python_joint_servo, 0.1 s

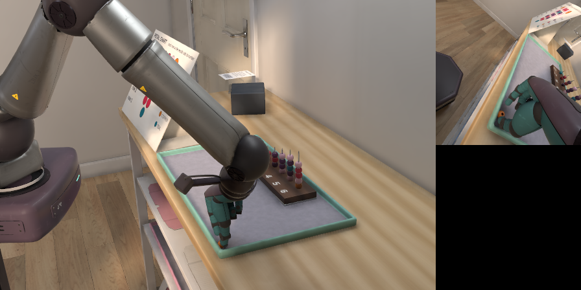R joints 30 46 21 96 17 63 -135, 459 -22 31, 0 0 -100, -37 93 0, 13, tips 15 27 125, 15 67 125, 6 44 74, -10 40 66, -21 39 59. Torso joints 690. Camera 521 -921 598, -6 92 -39, 100 4 -5
arm.servo_j([0.527, 0.805, 0.358, 1.671, 0.300, 1.104, -2.359])
arm.gripper.move(0.013)
arm.move_thumb(0.015, 0.027, 0.125)
arm.move_index(0.015, 0.067, 0.125)
arm.move_middle(0.006, 0.044, 0.074)
arm.move_ring(-0.010, 0.040, 0.066)
arm.move_little(-0.021, 0.039, 0.059)
torso.move(0.690)

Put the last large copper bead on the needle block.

arm.servo_j([0.524, 0.816, 0.353, 1.671, 0.301, 1.093, -2.366])
arm.move_thumb(0.016, 0.027, 0.125)
arm.move_index(0.015, 0.066, 0.125)
arm.move_middle(0.006, 0.043, 0.074)
arm.move_ring(-0.010, 0.040, 0.065)
arm.move_little(-0.021, 0.040, 0.060)
